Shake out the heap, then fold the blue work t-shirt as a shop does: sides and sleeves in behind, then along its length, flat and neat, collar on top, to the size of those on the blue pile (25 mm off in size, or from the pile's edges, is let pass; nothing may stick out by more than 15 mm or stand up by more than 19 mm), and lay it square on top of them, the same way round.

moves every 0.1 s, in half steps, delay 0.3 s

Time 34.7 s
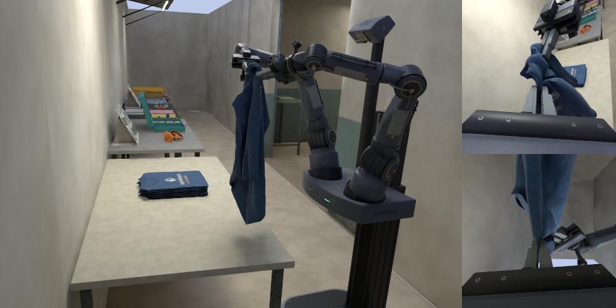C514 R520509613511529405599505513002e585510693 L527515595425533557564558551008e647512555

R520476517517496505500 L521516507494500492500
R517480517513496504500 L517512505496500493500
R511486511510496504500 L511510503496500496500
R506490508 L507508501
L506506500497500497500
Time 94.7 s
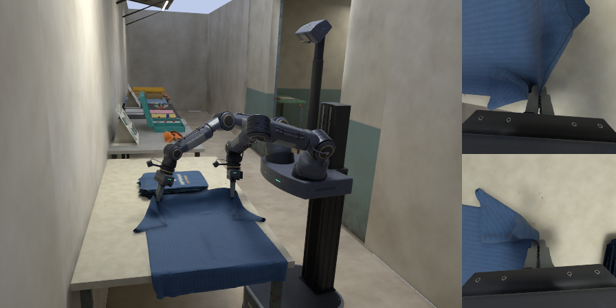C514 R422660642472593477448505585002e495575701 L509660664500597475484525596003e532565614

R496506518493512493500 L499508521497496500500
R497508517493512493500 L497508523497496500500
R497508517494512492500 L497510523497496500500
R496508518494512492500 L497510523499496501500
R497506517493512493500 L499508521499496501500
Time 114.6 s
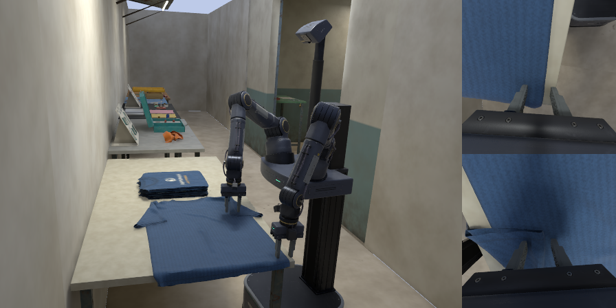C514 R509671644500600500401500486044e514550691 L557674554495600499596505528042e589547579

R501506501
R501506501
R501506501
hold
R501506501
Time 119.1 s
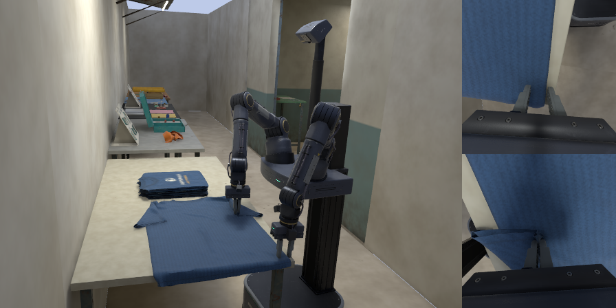C514 R514673644500600500401500486003e516550689 L557674554495600499596505528030e589547579

hold
L503504503
hold
L503504503500500500493
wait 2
L504502504
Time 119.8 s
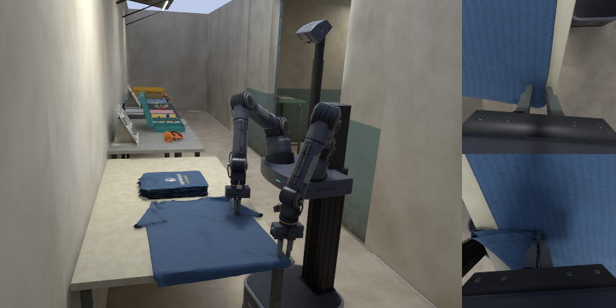C514 R514673644500600500401500486003e516550689 L557674554495600498596506528024e589547579

L504502504500500497494
L503504503
hold
hold
L504504501500500500494
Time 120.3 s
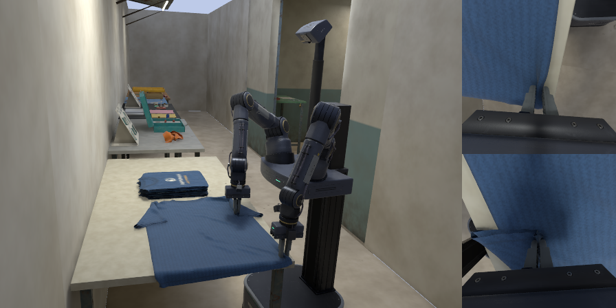C514 R514673644500600500401500486003e516550689 L557674554495600498596505527012e589547579

L504502501500500500494
L503504503
hold
hold
L503502503
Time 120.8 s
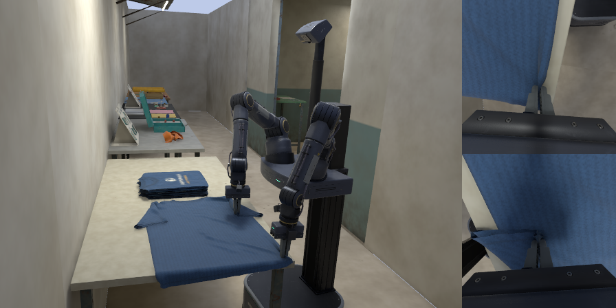C514 R514673644500600500401500486003e516550689 L557674554495600498596506527003e589547579

hold
hold
L501504501
hold
hold
hold
hold
L503502503
hold
hold
L501504501
hold
hold
hold
hold
L501502501
hold
hold
L503504503
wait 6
L501502501
hold
L501504501
hold
hold
hold
hold
L503502503
hold
L501504501
hold
hold
hold
hold
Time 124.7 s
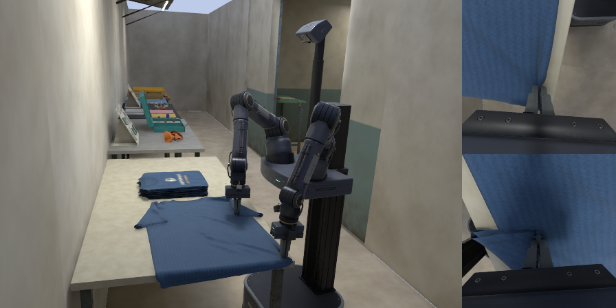C514 R514673644500600500401500486003e516550689 L557674554495600498596505527003e589547579

L503502503
hold
L501504501
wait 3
L501502501
hold
hold
R500492503500502500500 L500498503
R500482503500504500500 L499494501
R497470503499506501500 L496488501500500500495
R496462504500506500500 L494482500
R492458506500508500500 L492478500
R489456506500512500500 L489476500501500499500
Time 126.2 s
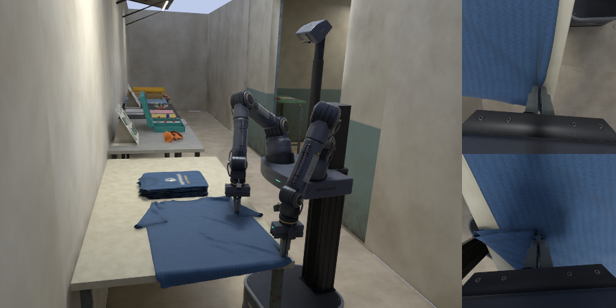C514 R514671645500600500401500488003e516549689 L557673554495600498596505527003e589546579

R484458504500516500500 L486476497
R482460504500518500500 L486478497501500499500
R479464505500518500500 L484480496500500497500
R477464506500518500500 L482480496500500497500
R476466507500518500500 L482482496500500497500
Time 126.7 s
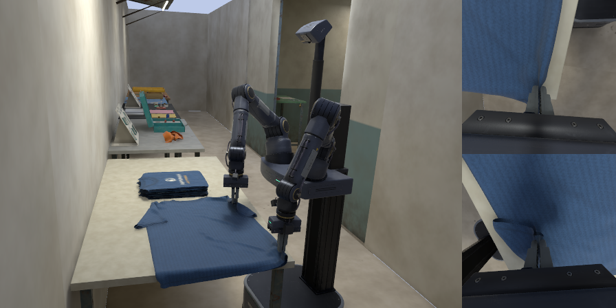C514 R511660645500600500400500498003e517541695 L554668553496600499596504527002e589544581

R477466506500520500500 L482484496500500497500
R477466506500520500500 L480484495501500496500
R476466505500520500500 L480486495
R475470503500518500500 L479488493
R472474503500518500500 L479490493
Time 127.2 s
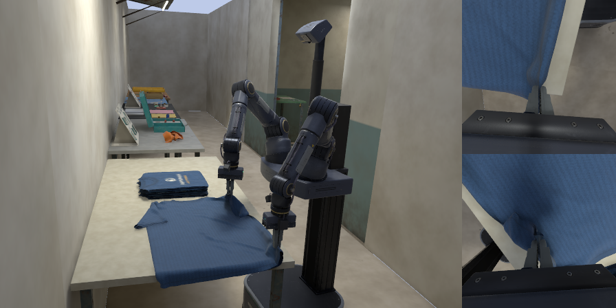C514 R505650646500600500401500515003e517537700 L549663552499600499596502527002e587542583

R469482503500520500500 L477490495
R463488503500520500500 L477492495
R460494501500518500500 L476494493
R458498498500518500500 L476496493
R458502498499518501500 L476496493
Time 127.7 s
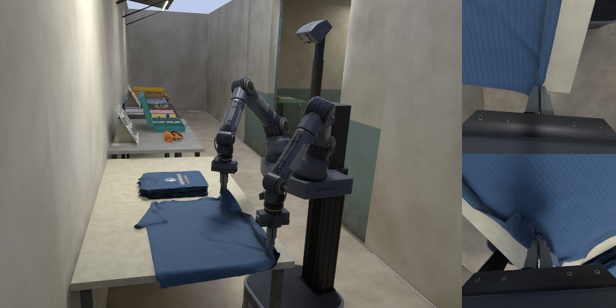C514 R497644647500600500405500531003e517534703 L543660550499600500596500527002e584543583

R456502499499520501500 L476496493
R455500501500520500500 L474498495
R456502499500518500500 L476500493
R458506498500518500500 L476502493
R456510496499518501500 L477504495
